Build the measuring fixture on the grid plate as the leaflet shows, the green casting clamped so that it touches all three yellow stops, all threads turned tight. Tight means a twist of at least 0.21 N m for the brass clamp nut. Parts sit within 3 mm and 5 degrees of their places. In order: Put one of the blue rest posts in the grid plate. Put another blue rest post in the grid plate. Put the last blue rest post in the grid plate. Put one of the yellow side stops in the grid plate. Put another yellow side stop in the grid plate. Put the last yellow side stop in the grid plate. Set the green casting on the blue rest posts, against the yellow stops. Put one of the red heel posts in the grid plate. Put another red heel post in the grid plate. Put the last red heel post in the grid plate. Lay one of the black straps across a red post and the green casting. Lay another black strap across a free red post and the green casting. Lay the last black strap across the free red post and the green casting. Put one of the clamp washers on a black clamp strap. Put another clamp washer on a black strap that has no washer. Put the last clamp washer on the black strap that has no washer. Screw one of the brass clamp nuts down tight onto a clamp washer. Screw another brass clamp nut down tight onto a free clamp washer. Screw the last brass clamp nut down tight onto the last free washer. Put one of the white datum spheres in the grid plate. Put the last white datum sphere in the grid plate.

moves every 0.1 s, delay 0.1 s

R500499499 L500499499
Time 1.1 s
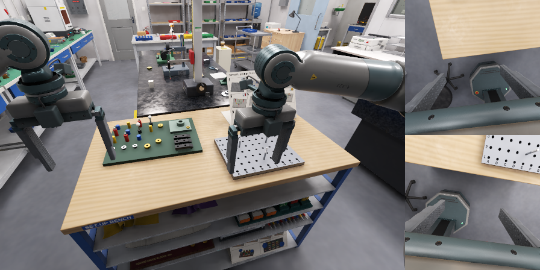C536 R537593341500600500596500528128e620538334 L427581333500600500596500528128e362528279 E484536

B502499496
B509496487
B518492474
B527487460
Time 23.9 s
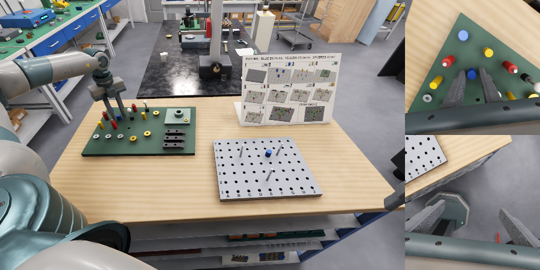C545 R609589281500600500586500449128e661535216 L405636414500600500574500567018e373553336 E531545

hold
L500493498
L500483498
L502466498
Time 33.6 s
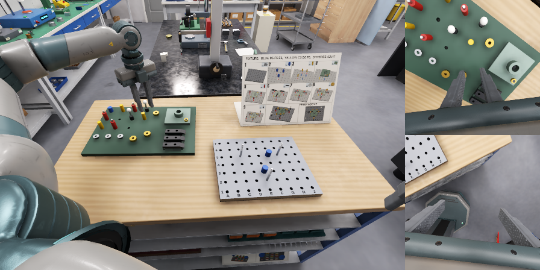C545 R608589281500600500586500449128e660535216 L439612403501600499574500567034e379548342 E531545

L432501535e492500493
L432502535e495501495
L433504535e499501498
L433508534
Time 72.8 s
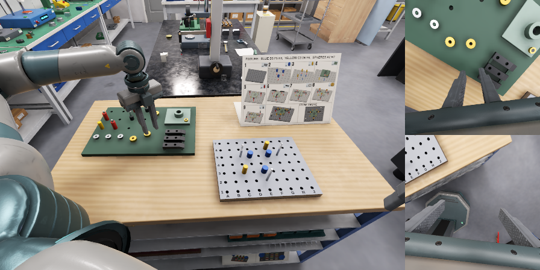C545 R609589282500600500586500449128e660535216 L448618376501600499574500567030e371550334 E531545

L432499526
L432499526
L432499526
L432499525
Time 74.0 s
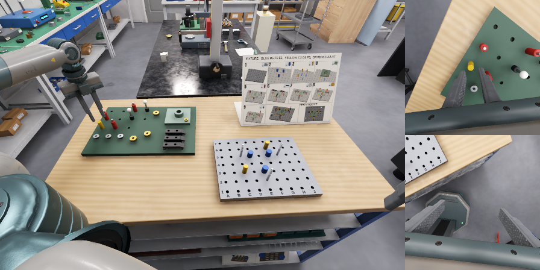C545 R609589282500600500586500449128e661535216 L391624398501600499574500567030e361552319 E531545

hold
L500500499
hold
hold
hold
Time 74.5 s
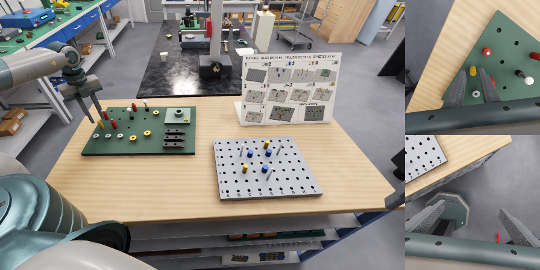C545 R609589282500600500586500449128e661535216 L390626399500600500574500567030e361552319 E531545

hold
L502498498
hold
L502498498
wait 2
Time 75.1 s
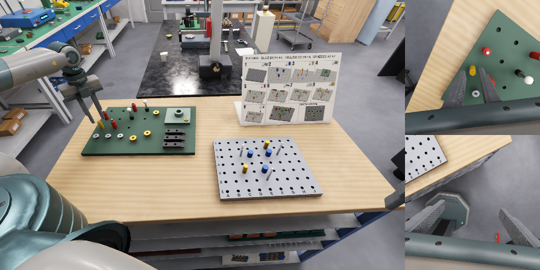C545 R609589282500600500586500449128e661535216 L390626399500600500574500567030e361552319 E531545

L501503498
L501508497
L501514498
L501518498
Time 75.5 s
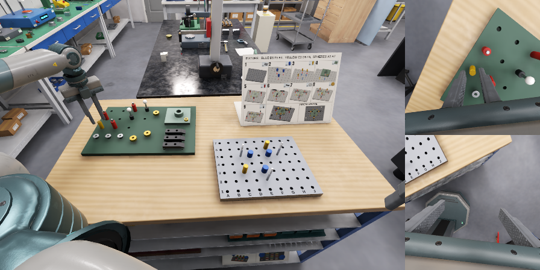C545 R609589282500600500586500449128e661535216 L391628398500600499574500567030e361552319 E531545

L501516499
L500512499501500500500
hold
hold
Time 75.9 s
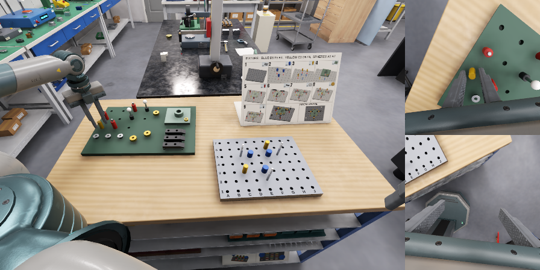C545 R609589282500600500586500449128e661535216 L391633398500600500574500567030e361553319 E531545

hold
hold
L501499498500500500470
hold
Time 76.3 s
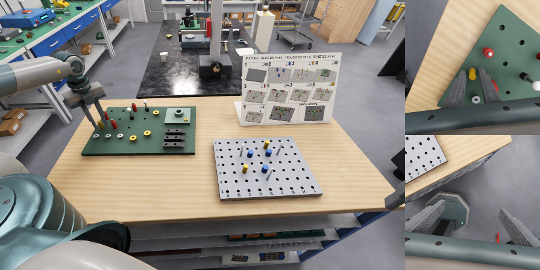C545 R609589282500600500586500449128e661535216 L391633399500600500574500567015e361553319 E531545

hold
L500498499
L500492499
L500481499
L503465498
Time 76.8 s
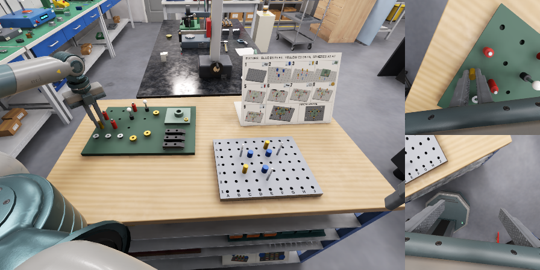C545 R609589282500600500586500449128e661535216 L391632398500600500574500567014e361553319 E531545

L507449497500502500500
L518440495500503500500
L531440492500504500500
L546450489500505500500
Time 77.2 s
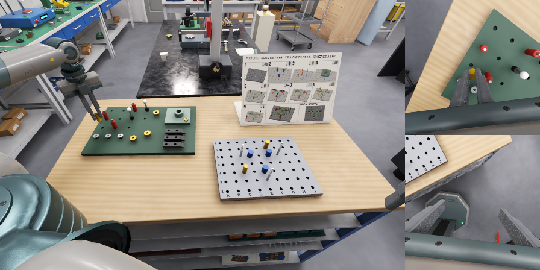C545 R609589282500600500586500449128e661535216 L394617398501600501575499566014e361551319 E531545

L557463487499506500500
L565477485499506500500
L570487484499506500500
L572494483500505500500
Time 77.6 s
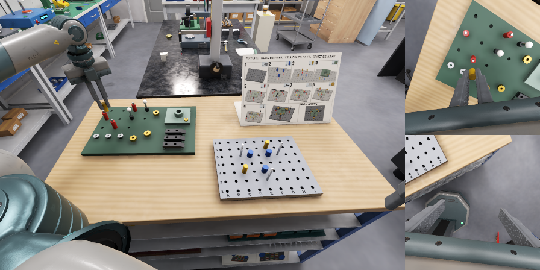C545 R609589282500600500586500449128e661535216 L412606394500600500579500561014e365550325 E531545

L573497483500505500500
Re500501501 L573498483500506499500e527495532
L573498483500506499500e531494534
L573498483500506499500e535493536
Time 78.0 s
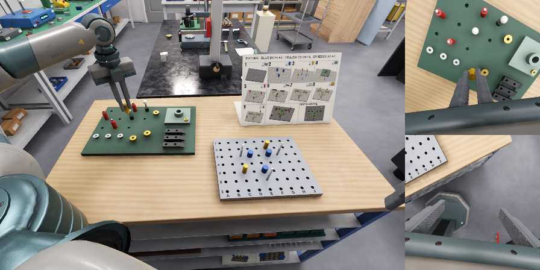C545 R609589282500600500586500449128e661535216 L435605390500600500583500556014e373549335 E531545

L573499483500505500500e538495537
L573499483500505500500e541495537
L573499483500506499500e547496538
L573498484500506499500e550495537
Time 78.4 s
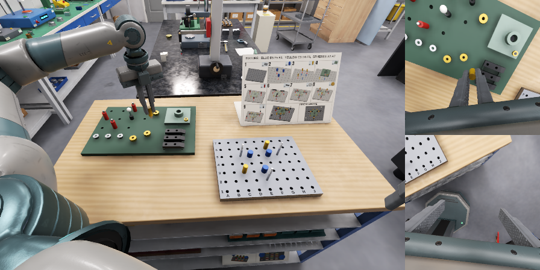C545 R609589282500600500586500449128e660535216 L458605385499600500586500551014e385548347 E531545

L573498483500506499500e554494536
L573499483500506499500
L572499483500506499500
L572499484500505500500
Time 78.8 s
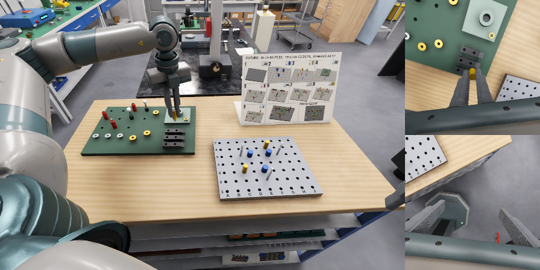C545 R608588281500600500586500449128e660535216 L481605380500600500589500545014e402546358 E531545

L572500484500505500500
L573501484500505500500
L573503483500506499500e569498521
L572505483500506499500e570499517
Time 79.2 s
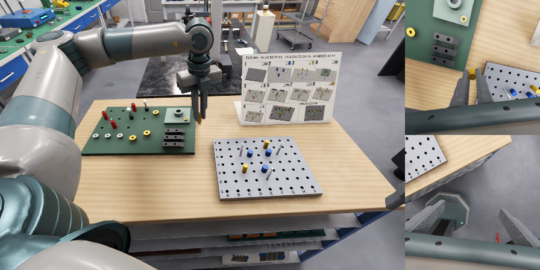C545 R608588281500600500586500449128e660535216 L504605376499600500592501540014e423545366 E531545

L571509483500506499500e568499513
L570515484500506499500e569506510
L568521485501505499500
L561529486501505499500
